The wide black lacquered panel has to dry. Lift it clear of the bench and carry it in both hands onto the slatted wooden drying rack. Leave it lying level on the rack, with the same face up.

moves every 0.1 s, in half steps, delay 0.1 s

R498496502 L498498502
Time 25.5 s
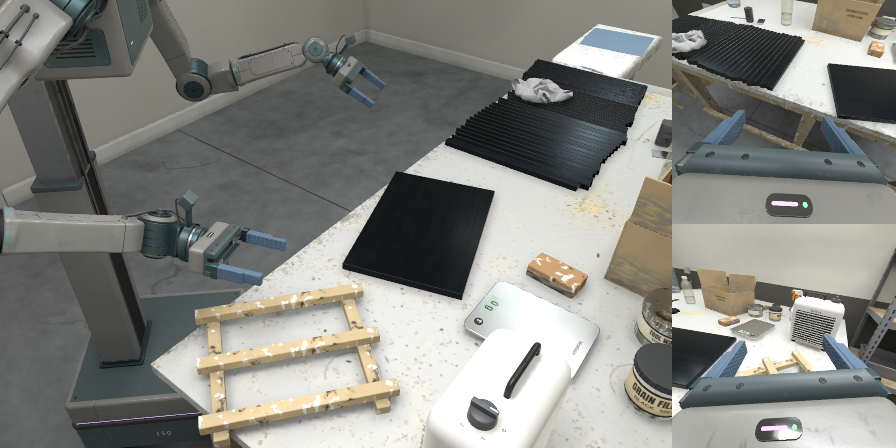C538 R471662430596507473475480405110e348616405 L530679627581552473467503406110e397667633

R507500505504502501500 L496500499498502502500
R525506510512506500500 L494504497493502505500
R555516523526510500500 L493512491484506512500
R590526536542514500491 L492520487475508516500
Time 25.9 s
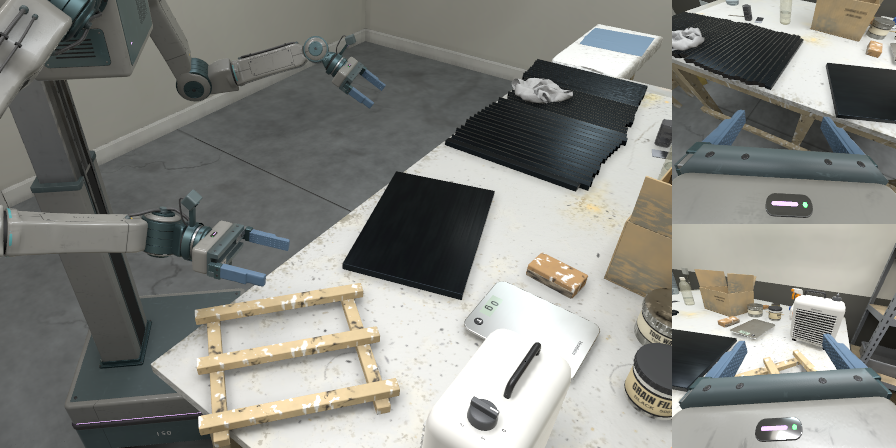C538 R475663431595509471473485405110e348623409 L529679626579554470465499406110e397667633

R621534553555516498500 L489530480466512525500
R647538567563516496464 L484538475459514532485
R664540578567516496500 L480544471452516537500
R671542583569514497460 L479544468448516538482
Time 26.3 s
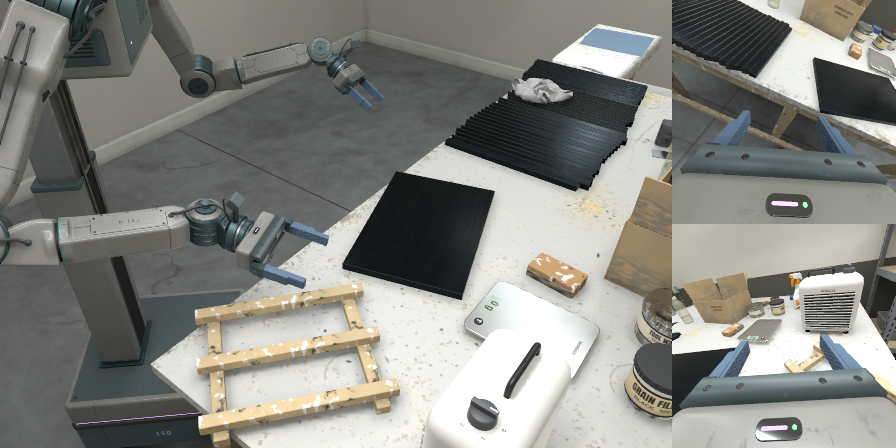C538 R496670439592518466463516408080e359652433 L527685622568557453461474412095e401665636

R673544587569514501462 L477542468445518540500
R670546591568514504460 L475540468445518542485
R667546595566514508471 L473536467443518542500
R665546598565512512478 L471536467443516542494
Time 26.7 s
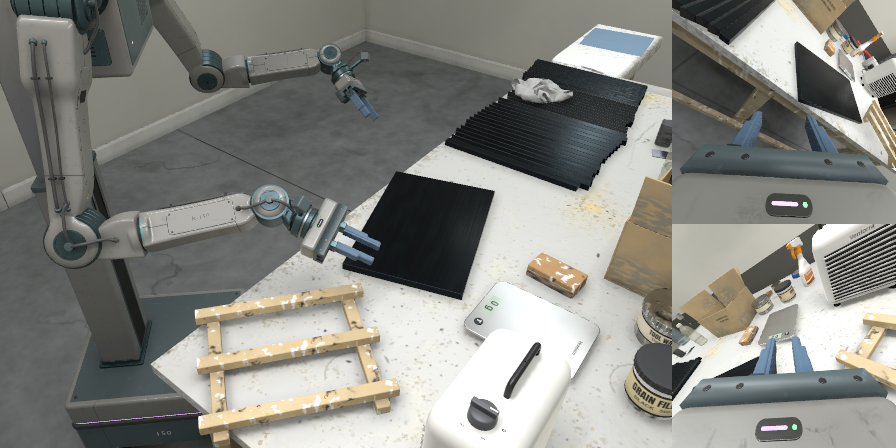C538 R527679455589534468455550426003e385668459 L523693616548550428464436432056e407662638

R662546602564512516500 L470534469443516540500
R660544604564512518500 L468530469443516540500
R660540604564512520500 L468528469443514540500
R660538604563512522500 L468526469444512538500
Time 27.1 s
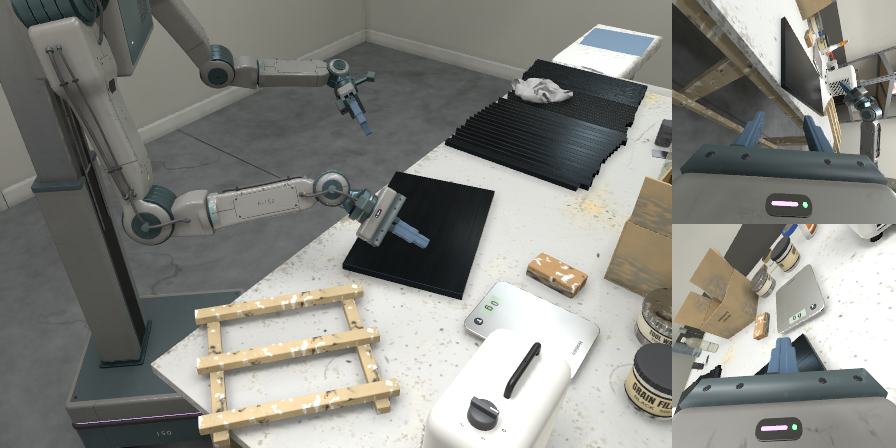C538 R550685470583550476446565447000e414667477 L519698611533536413475414455056e415659638

R660534602561512524500 L470522471444510536500
R657530599561510524500 L470518473448508532500
R640524590557510523500 L473512476453506529500
R617518579550508520500 L477508480462502524500
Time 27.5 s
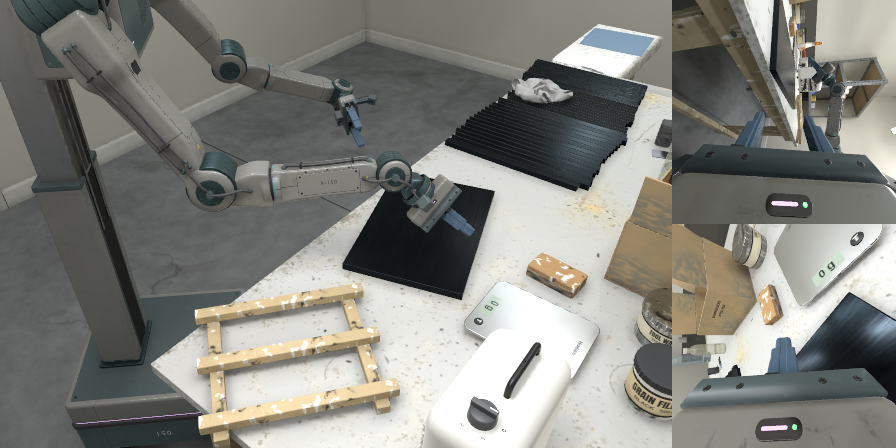C538 R575691487575565491435571473000e443653488 L515702607524513404490402484056e424654637

R586512562540508514500 L480504485471500520500
R554506541529506511500 L483502489478500513500
R529502523519504507500 L487498492487500508500
hold
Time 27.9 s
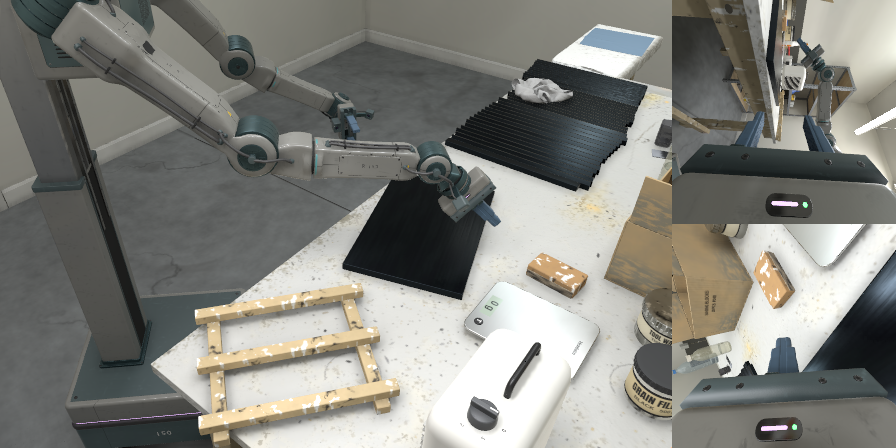C538 R588692496570571501429570489000e459638491 L513704605524501403499400499056e429651636

hold
hold
hold
hold
hold
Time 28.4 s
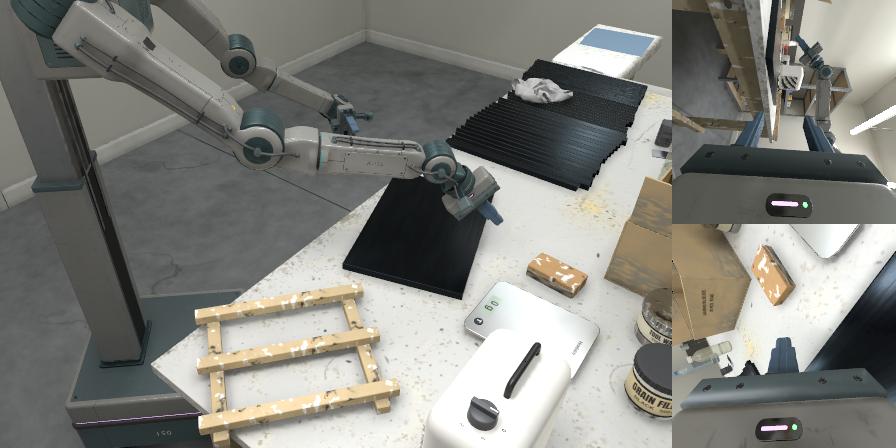C538 R588693496570572502429569490000e460637491 L513704605523500403500400500056e429651635

hold
R494494499 L494494497
L494492497
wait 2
R496496499
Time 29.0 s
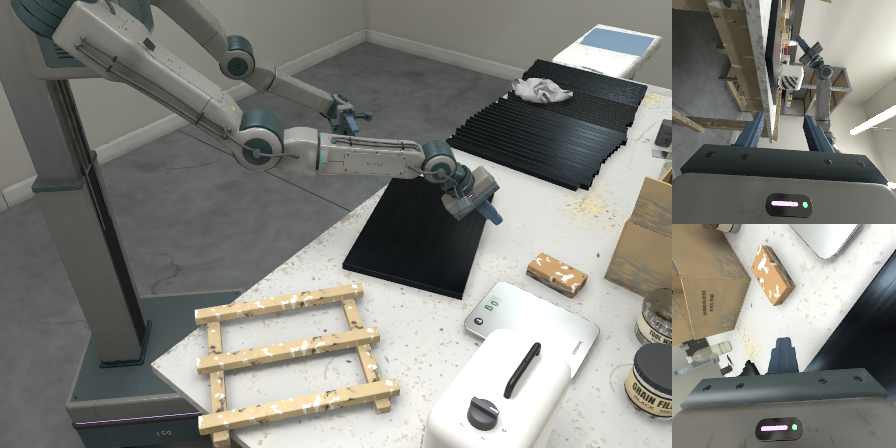C538 R588692496570572502429570490000e460637491 L512703604523500403500400500056e427652635

L496496499
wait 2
R496504499e506502501 L496504499e510500500
R496520499e506518501 L496520499e510516500
R496538499e506534501 L496538499e512530500
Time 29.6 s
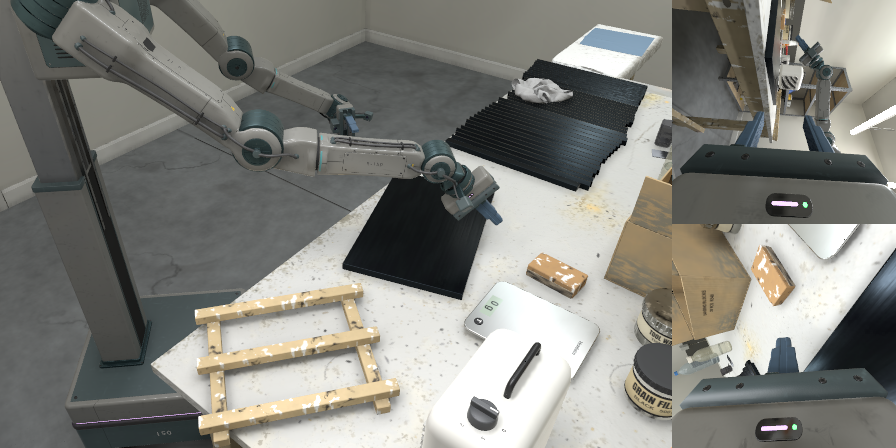C538 R588693496570572502429570490000e459638491 L512704605523500403500400500056e427653635

R498550500e506542501 L498548500e514540500
R498550500e506548501 L498548500e508548499
R498536500e506538501 L498534500e504540501
Re504522501 Le504524501
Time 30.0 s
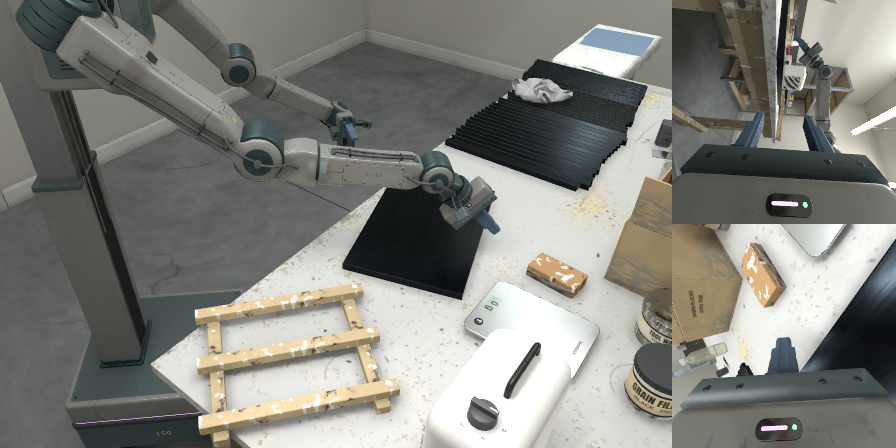C538 R588701496570572502429569490000e459646491 L512712605523500403500400500056e428661635

L496504499
hold
hold
hold
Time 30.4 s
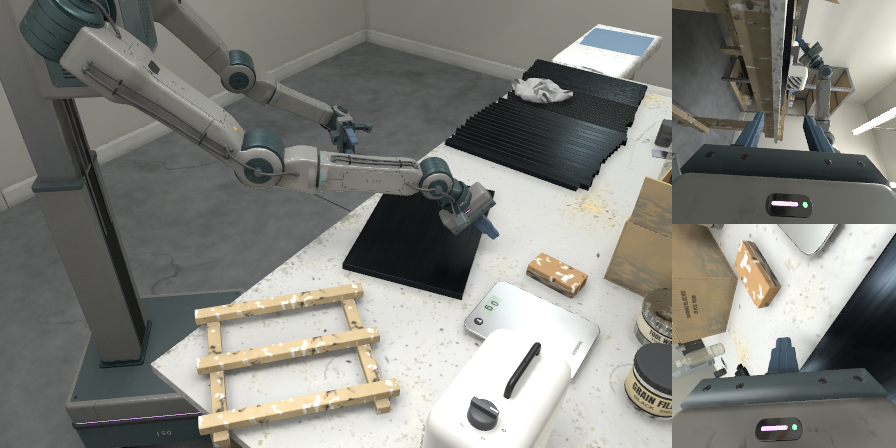C538 R587702496570572502429570490000e459648491 L512713605523500403500400500056e427662635

R498514502
R497532504
R495546505
R495548503
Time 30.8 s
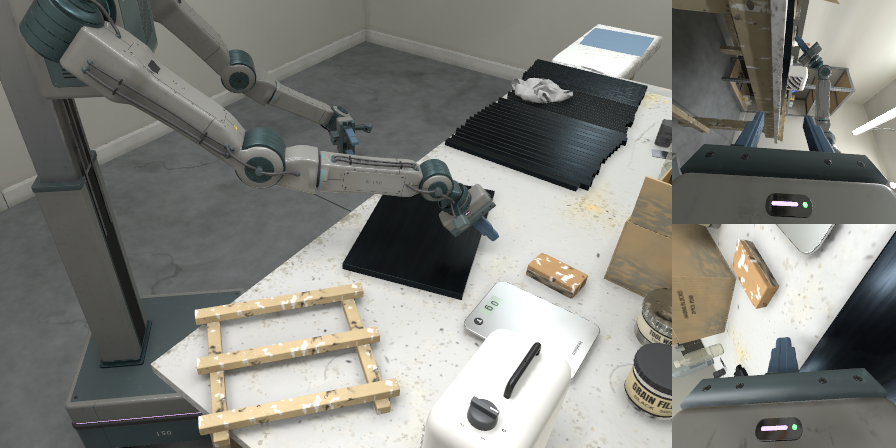C538 R588706496570572502429569490000e461646492 L512713605523500403500400500056e428662635

R491540503
R487526504
R479514507
R472506512
